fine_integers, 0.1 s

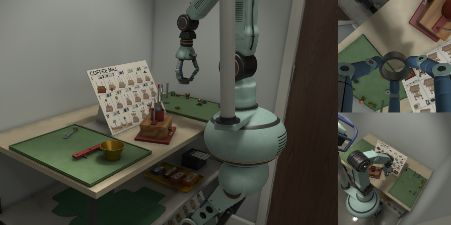R 252 -41 231, 0 -1 -100, 90 43 0, 45, tips 0 -31 147, 26 15 146, -26 15 146. Base. Camera -533 1267 563, 52 -79 -32, -82 -56 6
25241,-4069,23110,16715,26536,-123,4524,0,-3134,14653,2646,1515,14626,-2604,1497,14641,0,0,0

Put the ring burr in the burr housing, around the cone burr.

25555,857,25209,16833,26523,57,3033,0,-1673,14177,1028,449,13880,-1024,559,13945,-6,25,0
